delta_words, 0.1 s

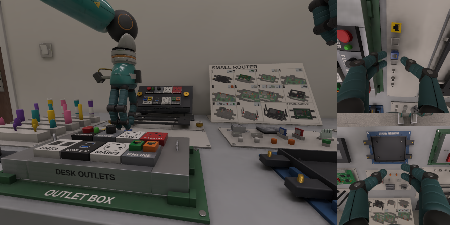R 264 -84 203, 0 100 0, -99 0 11, 30, tips 0 -24 146, 12 23 147, -12 23 147. L -113 82 365, 0 100 0, 16 0 99, 29, tips 0 24 146, 12 -23 146, -12 -22 146. Base. Camera 132, 0 16 99, 100 0 0

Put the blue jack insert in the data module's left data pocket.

R right 0 open 1t500500500i500500500m500500500 L down 7 away 1 tipaway 0 close 1t500500500i500500500m500500500 B500500500
